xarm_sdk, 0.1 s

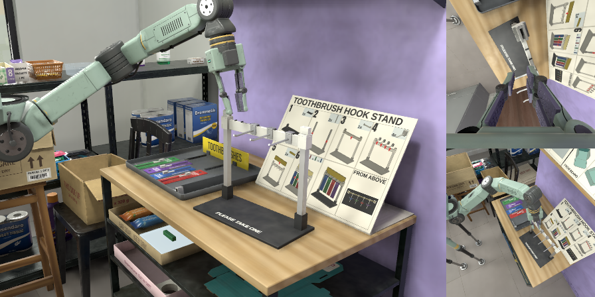R 746 -305 1128, 11 -22 -97, 98 -11 13, 23. Base. Camera 221 -1261 1350, 44 85 -29, 89 -46 0
arm.set_servo_cartesian([745.8, -305.2, 1127.9, 172.1, 11.7, 82.0])
arm.set_gripper_position(165)
base.move(0.0, 0.0, 0.0)

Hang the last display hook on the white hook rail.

arm.set_servo_cartesian([729.8, -292.4, 1118.9, 169.5, 11.8, 72.0])
arm.set_gripper_position(122)
